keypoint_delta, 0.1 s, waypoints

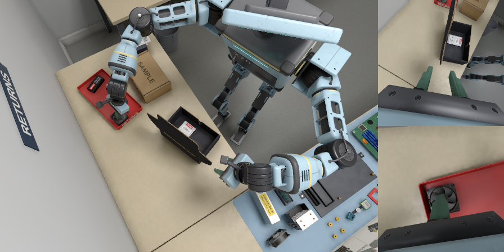R -351 1106 469, -22 95 -22, -69 1 72, 0. L 120 882 176, -41 85 33, 64 1 77, 40. Base. Camera 1958, 0 94 35, 100 0 0

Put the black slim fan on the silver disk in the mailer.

R493506512502500500502500500 L499501500500500500500500500 B500500500
